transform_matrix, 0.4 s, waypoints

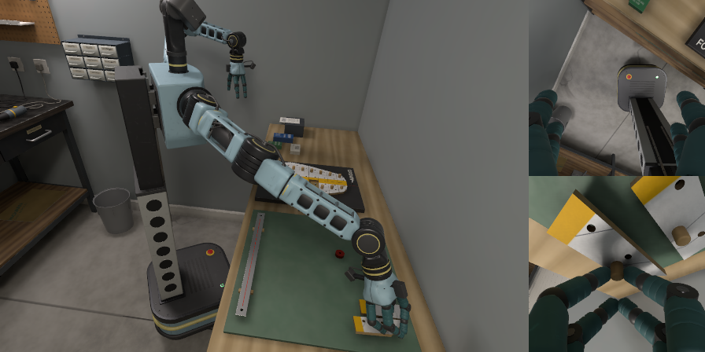R 334 -856 68, 15 -50 -85, 96 29 0, 10, tips 19 -12 131, 19 13 131, -19 8 131, -19 -5 131. L 342 227 293, 0 0 -100, 0 -100 0, 112, tips 19 66 131, 19 -66 131, -19 -66 131, -19 66 131. Base. Camera -98 -1049 678, 36 76 -54, 91 -40 5
right matrix: -0.246 0.958 0.149 0.334 0.814 0.288 -0.505 -0.856 -0.526 -0.003 -0.850 0.068; gripper: 0.010; thumb: 0.019 -0.012 0.131; index: 0.019 0.013 0.131; middle: -0.019 0.008 0.131; ring: -0.019 -0.005 0.131
left matrix: 1.000 0.001 -0.002 0.342 0.001 -1.000 0.001 0.227 -0.002 -0.001 -1.000 0.293; gripper: 0.112; thumb: 0.019 0.066 0.131; index: 0.019 -0.066 0.131; middle: -0.019 -0.066 0.131; ring: -0.019 0.066 0.131
base: 0.000 0.000 0.000

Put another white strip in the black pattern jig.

right matrix: -0.302 0.934 0.192 0.335 0.794 0.358 -0.491 -0.845 -0.527 0.004 -0.850 0.103; gripper: 0.000; thumb: 0.019 -0.010 0.130; index: 0.019 0.009 0.130; middle: -0.019 0.003 0.129; ring: -0.019 0.000 0.129
left matrix: 1.000 0.001 -0.001 0.342 0.001 -1.000 0.000 0.227 -0.001 0.000 -1.000 0.293
